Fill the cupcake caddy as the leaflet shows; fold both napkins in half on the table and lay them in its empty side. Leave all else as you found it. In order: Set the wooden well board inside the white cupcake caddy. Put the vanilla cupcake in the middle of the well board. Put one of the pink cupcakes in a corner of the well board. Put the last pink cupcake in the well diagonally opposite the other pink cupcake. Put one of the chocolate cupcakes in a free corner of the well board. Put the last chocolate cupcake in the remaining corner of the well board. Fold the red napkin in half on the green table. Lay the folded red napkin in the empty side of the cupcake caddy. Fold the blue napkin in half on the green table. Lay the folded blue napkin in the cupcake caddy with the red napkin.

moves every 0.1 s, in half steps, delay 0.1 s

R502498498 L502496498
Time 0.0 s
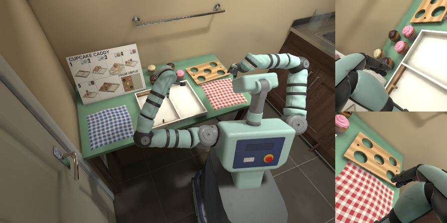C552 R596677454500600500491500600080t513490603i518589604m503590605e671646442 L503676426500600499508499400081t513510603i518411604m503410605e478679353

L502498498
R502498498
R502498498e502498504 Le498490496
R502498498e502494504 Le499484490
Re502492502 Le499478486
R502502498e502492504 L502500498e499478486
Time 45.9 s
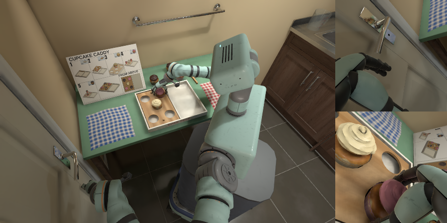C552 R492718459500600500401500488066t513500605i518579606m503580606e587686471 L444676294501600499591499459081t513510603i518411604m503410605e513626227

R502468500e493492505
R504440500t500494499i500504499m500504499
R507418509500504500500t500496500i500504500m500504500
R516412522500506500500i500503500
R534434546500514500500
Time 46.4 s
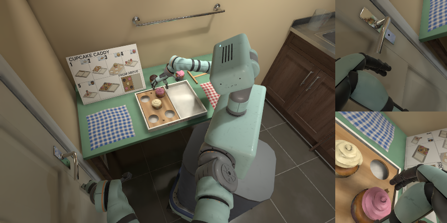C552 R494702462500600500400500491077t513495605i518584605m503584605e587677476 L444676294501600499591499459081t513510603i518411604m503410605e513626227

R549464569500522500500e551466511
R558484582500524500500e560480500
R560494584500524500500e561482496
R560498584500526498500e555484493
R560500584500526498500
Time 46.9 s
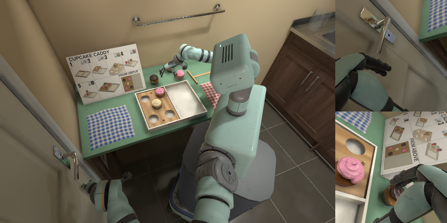C552 R508698483500600500401500513076t513495605i518584606m503584606e603670476 L444676294501600499591499459081t513510603i518411604m503410605e513626227

R560500584502526500500
R558500582502526500500
R558502582500526498500e531498489
R557506578500524498500e523504490
R539520554502518498500
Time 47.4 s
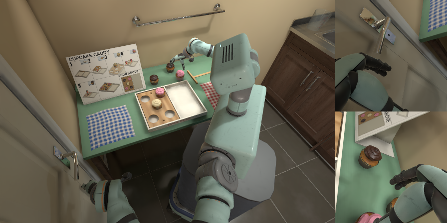C552 R524698505500600499407500536076t513495605i518584606m503584606e613668473 L444676294501600499591499459081t513510603i518411604m503410605e513626227

R519530528
R509522509
R504506500500502500500
hold
hold
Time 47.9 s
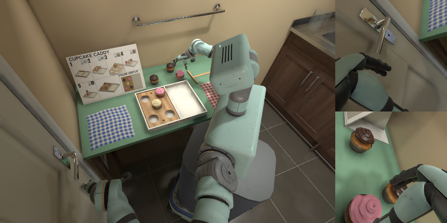C552 R526703509500600500408500540076t513495605i518584606m503584606e614671472 L444676294501600499591499459081t513510603i518411604m503410605e513627228

R500524502
R498552504t500501500i500498500m500498500
R500564502t500507500i500492500m500492500
R502564500t500510500i500489500m500489500
R502548498t500509500m500491500
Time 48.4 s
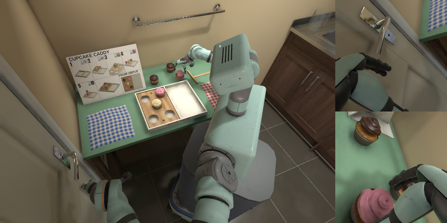C552 R526715510500600499408500540066t513499605i518578606m503579606e613676470 L444676294501600499591499459081t513510603i518411604m503410605e513627228

R502530498502500500500t500502500i500497500
R502516498t501500500i500501500m500501500
Rt500505500i500497500m500500499
R500498500t500508500i500495500m500498499
Rt500509500i500494500
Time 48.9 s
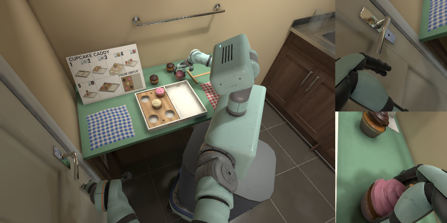C552 R526721509500600500408500540058t513503605i518574605m503573605e612681468 L444676294501600499591499459081t513510603i518411604m503410605e513627228

Rt500511500i500492500m500496500
Ri500491500m500496500
Rm500495500
Rt501511500
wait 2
R500468498e500490504
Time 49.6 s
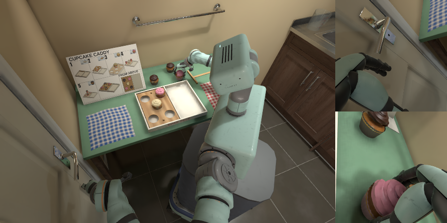C552 R526721510500600500408500540053t513505605i518572606m503571605e612681468 L444676294501600499591499459081t513510603i518411604m503410605e513627227

R500438498e503474512
R502416498t501510499i499492499m500496499e504456520
R501404494e504446524
R491410473500494500500
R479428446500488500500t500507500i500496500m500499500
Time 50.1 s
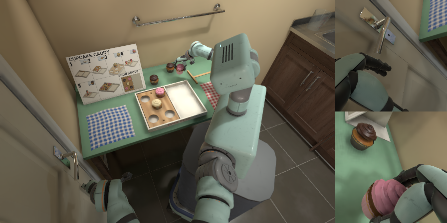C552 R525702508500600500408500539051t513506604i517570605m503569605e614669473 L444676294501600499591499459081t513510603i518411604m503410605e513626228

R470458423498482500500t500504500i500497500
R463484408498478500500t500503500i500498500
R459496403500478500500t500502500i500499500m500500501e477504508
R460496401500478500500t500501500e469508509
R460496401498476502500
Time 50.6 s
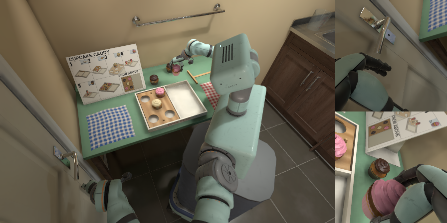C552 R516695486501600501403500522052t513506604i517571605m503570605e609666476 L444676294501600499591499459081t513510603i518411604m503410605e513626228

R460498401498476502500t500501500i500499500
R460498401498478502500t500501500
R460498401498478500500m500500499e441518508
R460496401498476500500t500501500e431524505
R458496399498476502500e425526503
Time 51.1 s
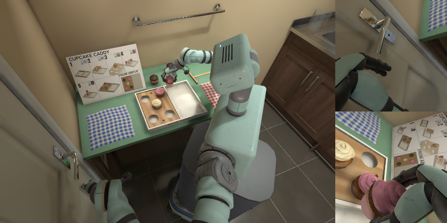C552 R504695459501600501400501502053t513505604i517571605m503570605e594668478 L444676294500600499591499459081t513510603i518411604m503410605e513626228

R460498400498478502500e422526496
R460496401498478502500t500501500e416526492
R460496401498476502500i501499500e411526485
R460498400500476500500e408528479
R460496401500476500500e406524471
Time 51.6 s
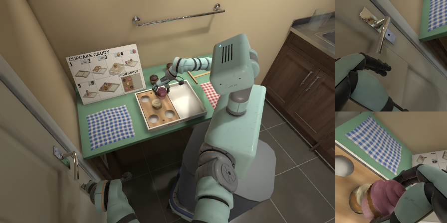C552 R493695433500600501402501480054t513504604i518571605m503570605e571675476 L444676294501600499591499459081t513510603i518411604m503410605e513626227

R461500404498478502500i500499500
R466522414498482502500
R475546433498484502500
R488552463t500502500
R499546488t500503500
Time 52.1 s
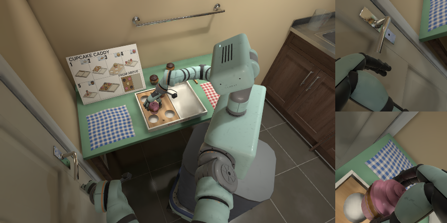C552 R484702410500600500407500464054t513504604i518571605m503570605e556684466 L444677293501600499591499459081t513510603i518411604m503410605e513626227

R502526498i499498500
R502506500
hold
hold
Rt500502500
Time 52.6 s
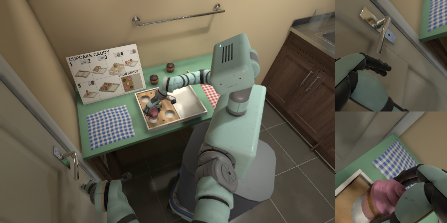C552 R483707410500600500407500463054t513504604i517572605m503570605e558686465 L444676293501600500591499459081t513510603i518411604m503410605e513626227

hold
R504498502
R504498504
Ri500499500
hold
hold
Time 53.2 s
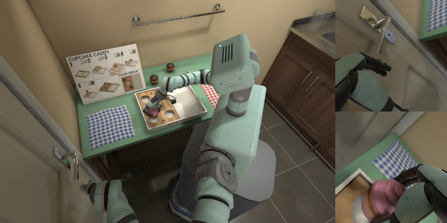C552 R484707410500600500407500463054t512504604i517572605m503570605e558686465 L444676294501600500591499459081t513510603i518411604m503410605e513626227

R500516500i500498500
R498534498
R500534498e510526485
R502530500e509522487
R502526502t500501500i500499500e509516491
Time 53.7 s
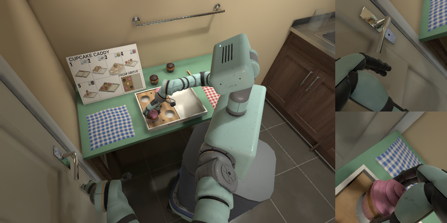C552 R483714410500600500407500463054t512504604i518572605m503570605e561691462 L444677293501600499591499459081t513510603i518411604m503410605e513627227

R504522500t500499500i500501500m500501500e509512491
R504512500t500498500i500502500m500502500e505508494
Rt500498500i500502500m500503500e500502498
Rt500497500i500503500m500503500
Rt500495500i500506500m500507500
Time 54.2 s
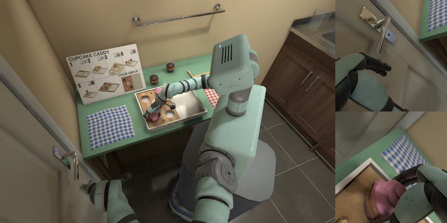C552 R483718410500600500407500463059t512502604i518574605m503573605e562693461 L444676293501600500591499459081t513510603i518411604m503410605e513627227

Ri500506500m500507500
R502496500t500498500
R502492500i500504500
R500468500m501503501
R500438502t500499500i500505499m501503500
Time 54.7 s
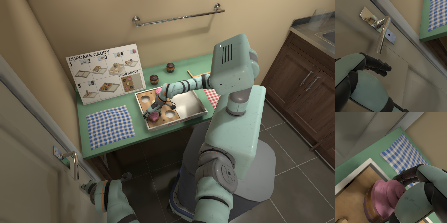C552 R483717410500600500407500463069t512498604i518579606m503580605e561691462 L444676294501600499591499459081t513510603i518411604m503410605e513627227

R501416512500502500500t500497500i500504499m500504500
R501412528500506500500i500502500
R500436560500516500500e505456531
R501466589500524498500e531472529
R500486602500526498500
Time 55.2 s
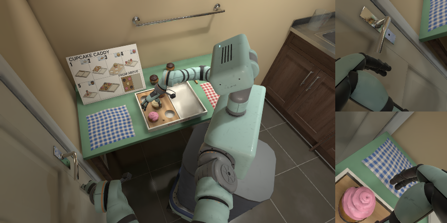C552 R482699420500600500404500472076t512495604i518584605m503584605e561680470 L444676293501600500591499459081t513510603i518411604m503410605e513627227

R498496604500528500500
R500498604500528500500
R500498604502528500500
R500498604502528500500e529492509
R498498604502528500500
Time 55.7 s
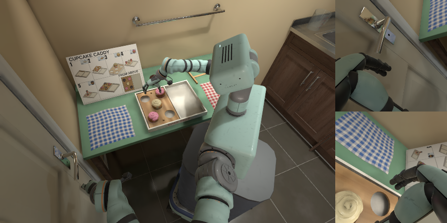C552 R482698448500600500400500497076t512495604i518583605m503584605e571675475 L444676294501600500591499459081t513510603i518411604m503410605e513626227

R498498602502528502500
R500498604502528502500
R500498604502528500500
R498498602502528500500
R498498600502528500500
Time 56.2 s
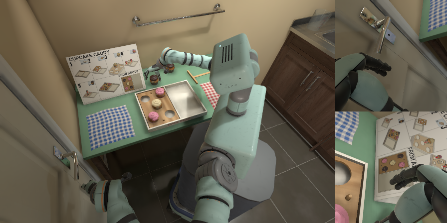C552 R481698477500600499403500524076t512495604i518583605m503584605e575672478 L444676294501600499591499459081t513510603i518411604m503410605e513626227

R499502594502526500500
R500518564502518500500
R499530532502508500500
R501520512502504500500
R502506502
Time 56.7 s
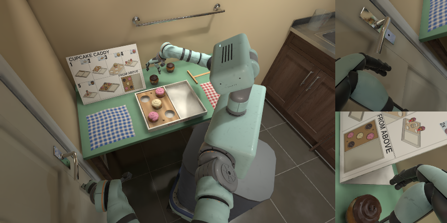C552 R480703495500600499408501539076t512495604i518583605m503584605e574672477 L444676294501600499591499459081t513510603i518411604m503410605e513626227

hold
hold
hold
hold
R500496498
hold
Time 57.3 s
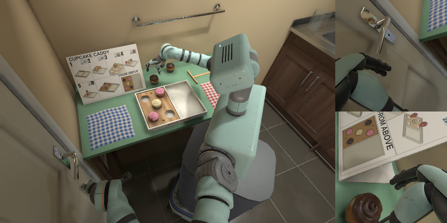C552 R480703495500600500408500540076t512495604i518583605m503584605e573673477 L444676294501600499591499459081t513510603i518411604m503410605e513626227

hold
hold
R500524500
R498552500t500504500i500497500m500497500e496534483
R498564500t500510500i500491500m500491500
R500562500t500505500i500497500m500499500
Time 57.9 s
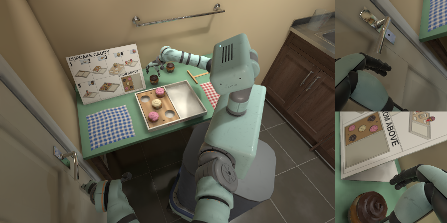C552 R479711495500600500408500540072t512497604i518581605m503582605e573678474 L444676294501600499591499459081t513510603i518411604m503410605e513626227

R502548500t500507500i500497500m500498500
R504530500t500503500i500498500m500497500
R502514498t500502500i500495500m500495500
Ri501500500m500495500
Rt500502500i500499500m501500500
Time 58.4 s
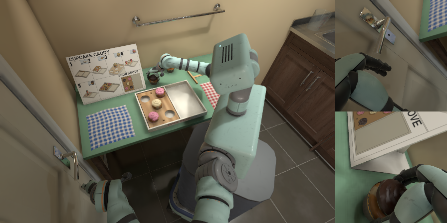C552 R479721495500600500408500540060t512503604i518576605m503576605e573681473 L444676294501600499591499459081t513510603i518411604m503410605e513626227

R502498500t501507500i500497500m500499500
R502494500t501511500i499494500m500498500
R502472496t501513500i500493500m500496500
R505444492
R508420485t500512500i500491501m500495500
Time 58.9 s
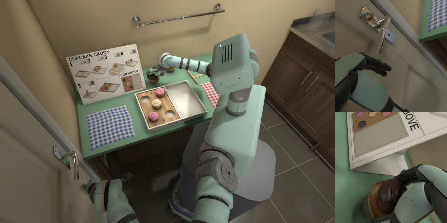C552 R479715494500600500408500540056t513506604i518575605m503576605e574679474 L444676294501600499591499459081t513510603i518411604m503410605e513626227

R509406475500498500500i500491500
R508410459500494500500
R502424440500488500500
R494452419498480500500
R488480402498474500500
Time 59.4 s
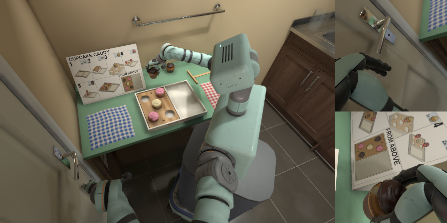C552 R480696481500600501405500531053t512507605i518573605m503574605e574671478 L444676294501600499591499459081t513510603i518411604m503410605e513626227

R480494398498468500500i499495500
R476496403498466500500t501509499
R469496412498466500500t501508499i500496500e451518483
R465502424498466500500t501506500i500497501m500498500e448520479
R466524438500468500500t500504500i500498500m500499500
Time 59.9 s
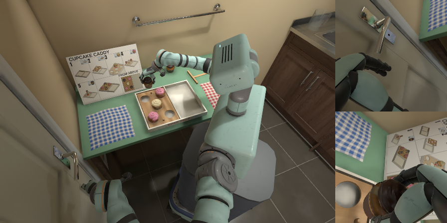C552 R472696456500600500400500501052t513509604i518573605m503573605e563675474 L444676294501600499591499459081t513510603i518411604m503410605e513627227

R471544453500474500500t500502500i500499500m500500499
R485552472498484502500i500498500m500499500
R497546492t500503500
R504526500500500500500t500505500i500496500m500497500
Rt500506500i500495500
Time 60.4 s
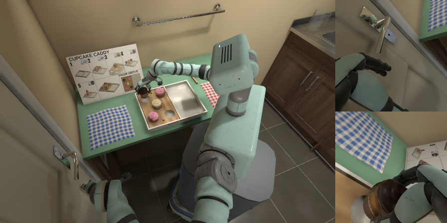C552 R468707449500600500401500488053t513508605i518573606m503574605e560682469 L444676294501600499591499459081t513510603i518411604m503410605e513627227

hold
Ri500496500
Rt499505500i500497500
R502496500t499504500m500499500
R502506500i500498500
R504524500t500504500
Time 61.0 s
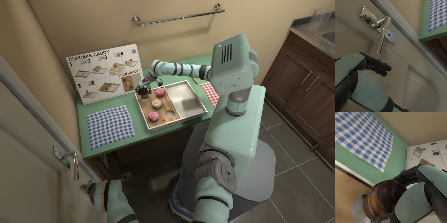C552 R468708449500600500401500488052t512508605i518572605m503573605e560682469 L444676294501600499591499459081t513510603i518411604m503410605e513627227

R504534502
R504530500t501505500i500497500
R502528500t500502500i500499500
R502524500t499500500i500500501m500499500
R502516500t500499500i500501500m500501500
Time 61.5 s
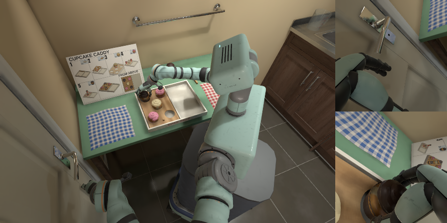C552 R468717450500600500401500488053t512508605i518573605m503573605e562686467 L444676294501600499591499459081t513510603i518411604m503410605e513627227

Rt500498500i500502500m500502500
Rt500498500i500502500m500503500
Rt500497500i500503500m500503500
Rt501493500i500506500m500506500
Ri500504500m500504500
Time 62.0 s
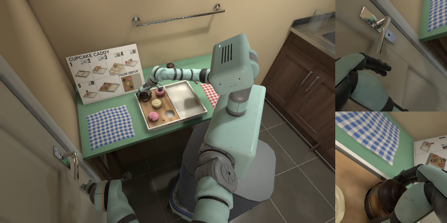C552 R468718450500600500401500488060t512504605i518576606m503577605e562686467 L444676294501600499591499459081t513510603i518411604m503410605e513627227

hold
R502480500
R502450500i500502499
R505424507t500496500i500504500m500504500
R512410519500504500500i500504500e498460524
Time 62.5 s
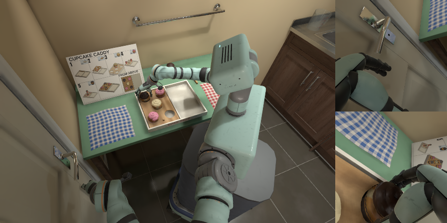C552 R468711450500600500401500488069t512499605i518580605m503580605e561682469 L444676294501600499591499459081t513510603i518411604m503410605e513627227

R526422545500508500500e514462525
R539454574500514500500
R547480591500518500500
R551494596500518500500
R551498596500518500500
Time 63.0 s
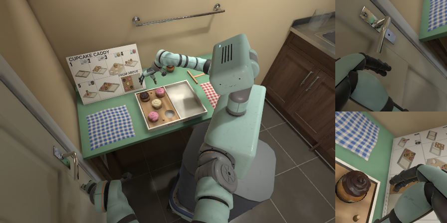C552 R477698467500600500400500500076t512495605i518584606m503584605e572674476 L444676294501600500591499459081t513510603i518411604m503410605e513627227

R551498598500518500500e551488511
R551498596500518500500e546490507
R551498596500518500500e540488506
R551498596502518498500e534486505
R551498596502520498500e528488505
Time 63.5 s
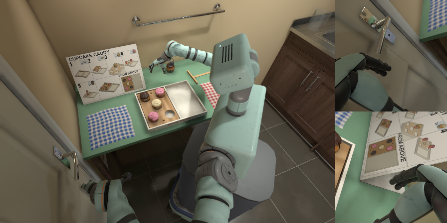C552 R490698494500600499401500517076t512495605i518584606m503584605e585670479 L444676294501600500591499459081t513510603i518411604m503410605e513627227

R551496596502520500500
R551498594500518500500
R551498594500518500500
R549500593502518500500
R541508576502516498500
